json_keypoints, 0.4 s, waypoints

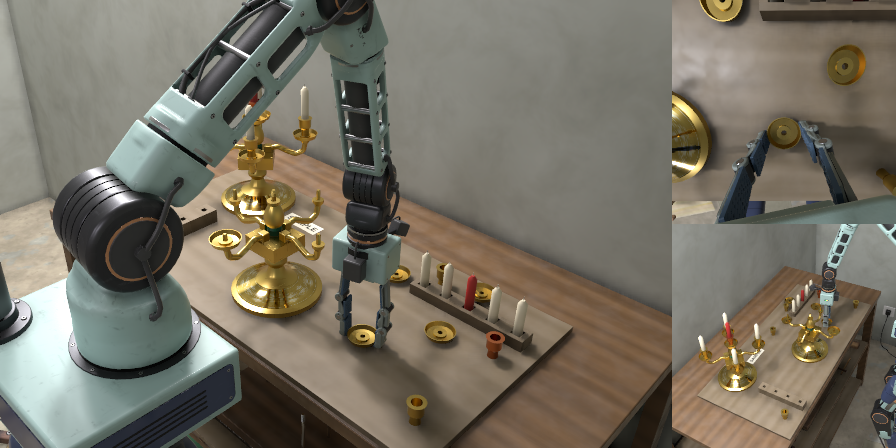R 444 10 838, 0 0 -100, 27 -96 0, 53. Base. Camera -275 -616 1613, 62 60 -51, 70 -71 1
{"arm": {"points": [444.1, 10.3, 957.8, 434.2, 45.6, 837.9, 453.7, -24.9, 837.8]}, "base": [0.0, 0.0, 0.000]}

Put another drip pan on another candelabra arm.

{"arm": {"points": [443.5, 19.4, 1106.5, 435.0, 51.3, 986.9, 451.7, -9.4, 986.1]}, "base": [-0.2, 0.1, 0.000]}
